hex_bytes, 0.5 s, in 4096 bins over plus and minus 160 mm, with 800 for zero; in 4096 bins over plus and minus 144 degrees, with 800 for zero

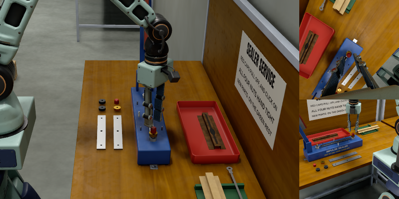R 39 666 1133, 1 100 1, -60 1 -80, 34. Base. Camera 806, 2 47 88, 100 -4 0

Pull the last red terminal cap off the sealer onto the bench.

81D80782E8017FD827C11800800800
